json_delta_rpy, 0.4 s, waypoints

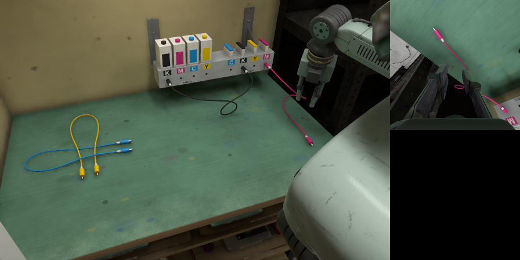R 533 -392 129, 15 -21 -97, 88 47 4, 29. Base. Camera 128 339 628, 61 -47 -63, -61 -79 0

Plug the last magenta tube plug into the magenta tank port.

{"arm": {"position": {"x": -33.9, "y": 11.4, "z": -24.7}, "rotation": {"roll": 16.8, "pitch": 12.8, "yaw": 28.2}}, "base": {"forward": -0.1, "left": 0.0, "turn_left": 0.0}}
